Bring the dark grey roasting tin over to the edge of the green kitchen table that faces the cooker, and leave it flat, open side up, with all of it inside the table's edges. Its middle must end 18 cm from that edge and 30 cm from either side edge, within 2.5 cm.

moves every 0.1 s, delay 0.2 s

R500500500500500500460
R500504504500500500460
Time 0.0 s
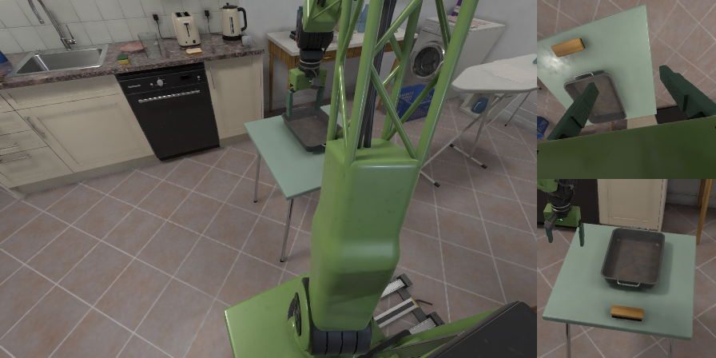C547 R530605429500600500407500462104e531474336

R501510510500500499460
R502518518
R503524525501500498500
R505529532501500498500
R504532536501500498500
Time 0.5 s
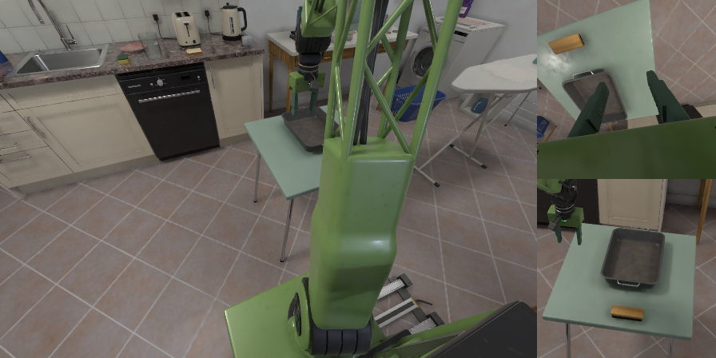C547 R530610435501600500407501462062e531476341

R505533539502500498500
R505534539502500497500
R505533539501500497500
R504534540501500497500
R505535539502500497500
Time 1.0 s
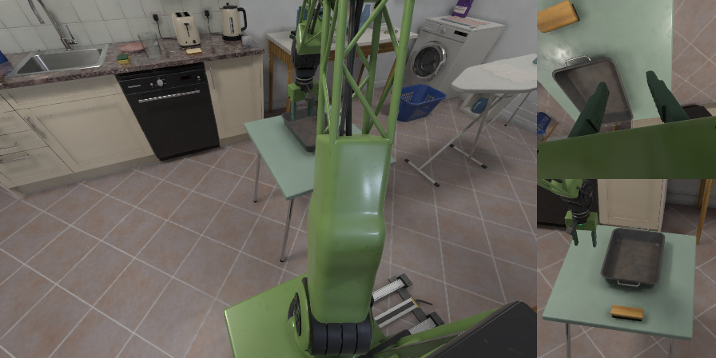C547 R533628454506600502408506462062e531487364

R505535537502500497500
R505537535502500497500
R504539534502500497500
R504538529502500498500
R503534523502500498500
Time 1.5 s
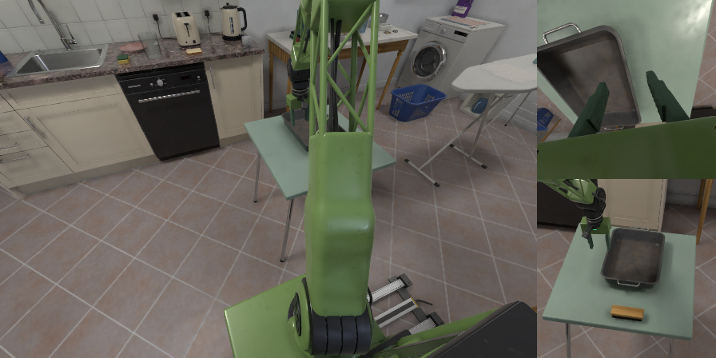C547 R535647474511599504408511463062e530502387

R503527515501500498500
R501519509501500498500
R501511504
hold
hold
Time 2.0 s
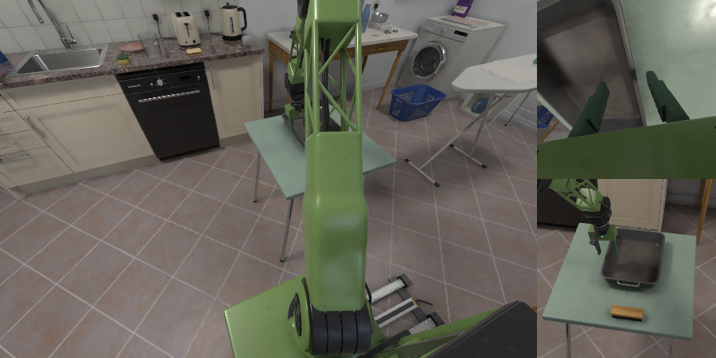C547 R537662483514599505409515463062e529515401

hold
R500502500
R499510501
R499518502
R499525502500501500500
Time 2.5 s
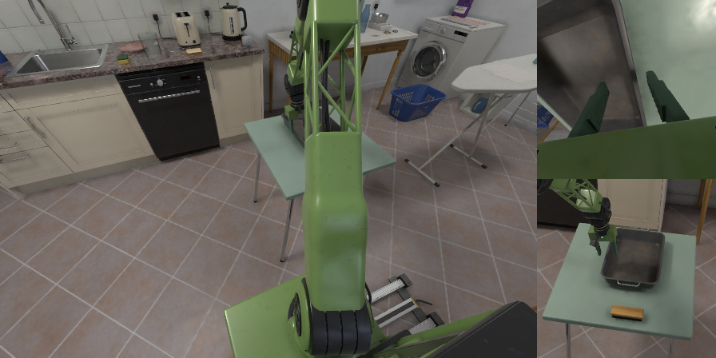C547 R537663484514599506408516463062e529515401

R499526501500501500460
R499522501500500500460
R500515500500500500460
R500507500500500500460
R500502500500500500461
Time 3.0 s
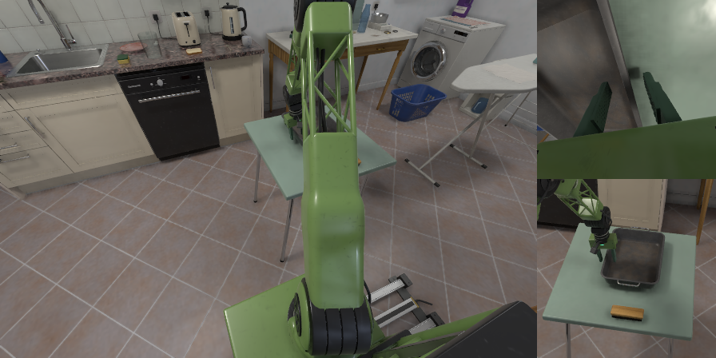C547 R536675484515599505408516463046e529522408

hold
hold
R496497497
R491494492
R484494485
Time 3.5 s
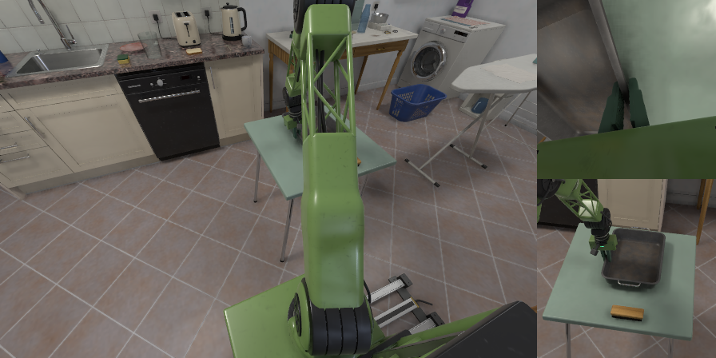C547 R536676484515599505408516463011e528523408

R479496480
R473498475
R470498472
R469497470
R469498470
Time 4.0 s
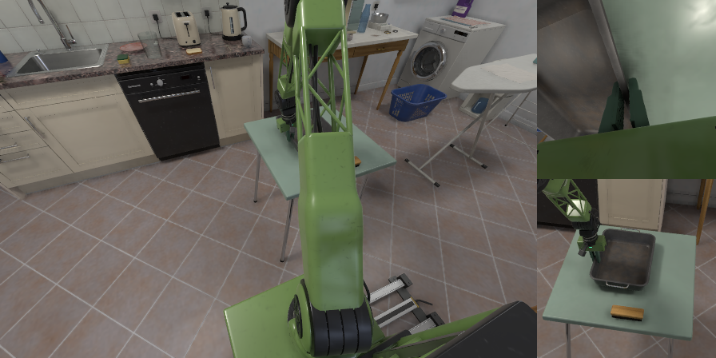C547 R526675474514599505408515464011e523519404

R472498474
R477499478
R483499483
R488500489
R492502493
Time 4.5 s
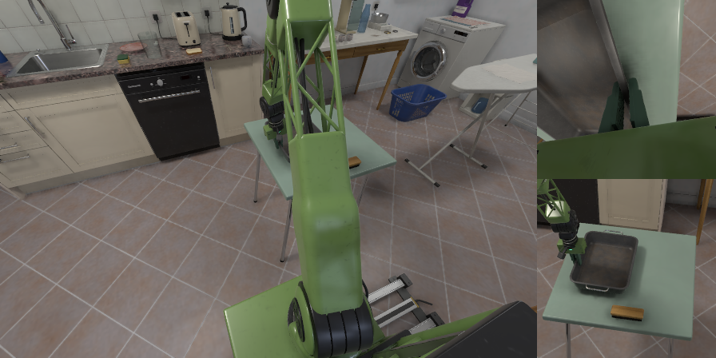C547 R511675461514599505408515464011e513514398

R496503496
hold
hold
hold
R500501500500500501540
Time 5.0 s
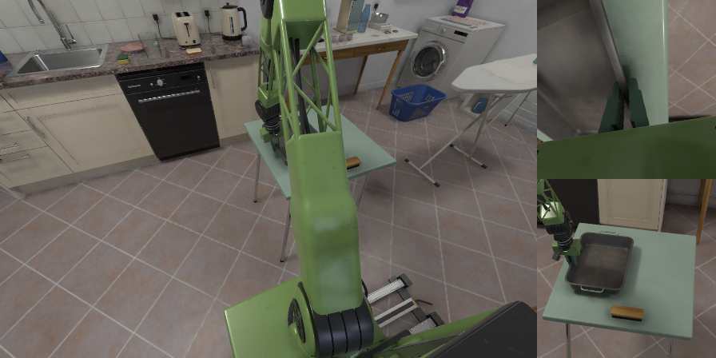C547 R508676458515599506408516463010e509513397

R500501500500500501540
R500501500500500500540
R500500500500500500540
hold
hold
R499498500
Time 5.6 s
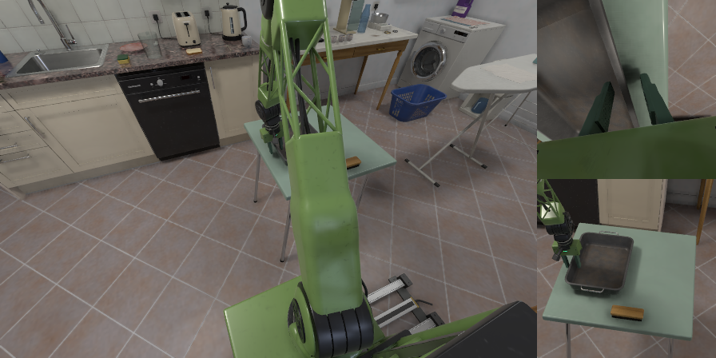C547 R508676458515599506408516463050e510513397

R500489500
R500478500
R500464499
R500454500
R500448500
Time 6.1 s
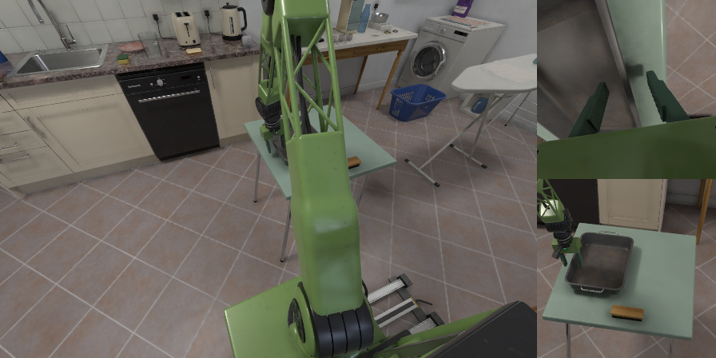C547 R508671458514599506408516463063e510511394

R500451500
R500461500
R500472500
R500487500
R500495500
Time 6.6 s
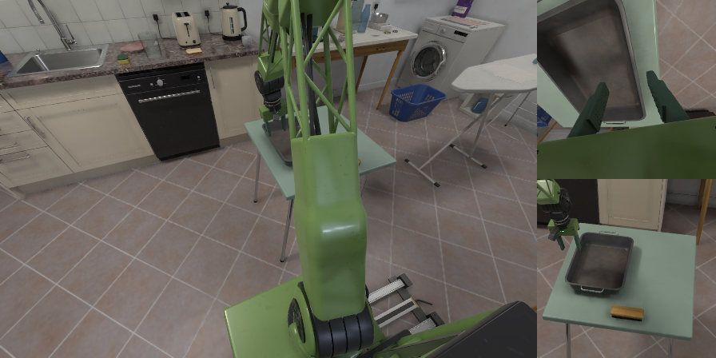C547 R508647458514599506408516463063e513498379

hold
hold
hold
hold
hold
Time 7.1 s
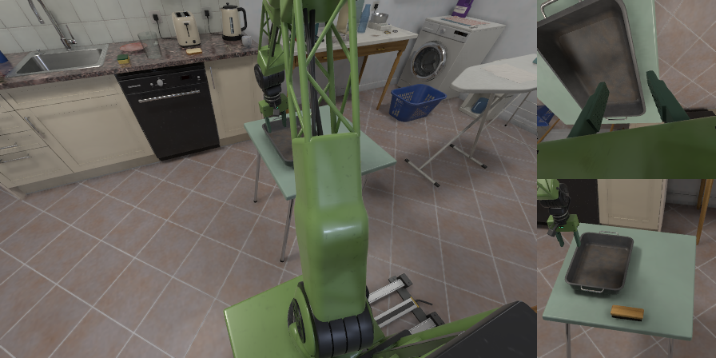C547 R508643458514599506408516463063e513496377

hold
hold
hold
hold
hold
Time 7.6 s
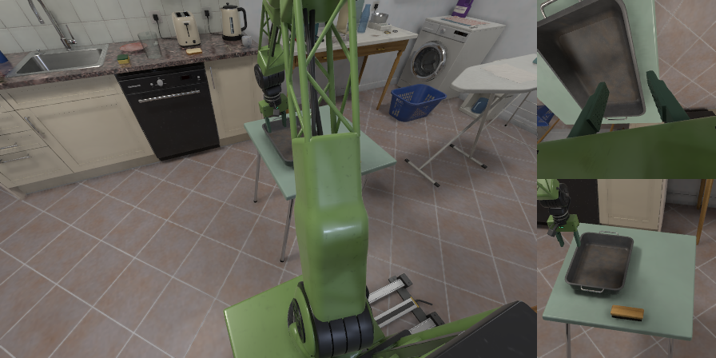C547 R508643458514599506408516463063e513496377

done
